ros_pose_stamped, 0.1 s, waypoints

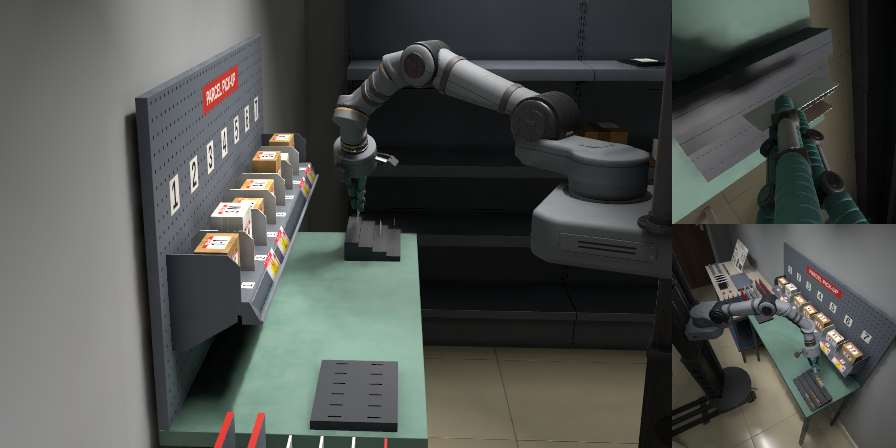R 703 -349 118, 16 -49 -86, 73 -52 44, 4. Camera -175 1602 706, 42 -86 -29, -90 -43 -1
pose: {position: {x: 0.7025, y: -0.3492, z: 0.1180}, orientation: {x: 0.871, y: 0.412, z: -0.032, w: 0.266}}
gripper: {position: 0.0037}

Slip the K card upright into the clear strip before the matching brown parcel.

pose: {position: {x: 0.6988, y: -0.2828, z: 0.1380}, orientation: {x: 0.875, y: 0.411, z: -0.052, w: 0.251}}
gripper: {position: 0.0000}
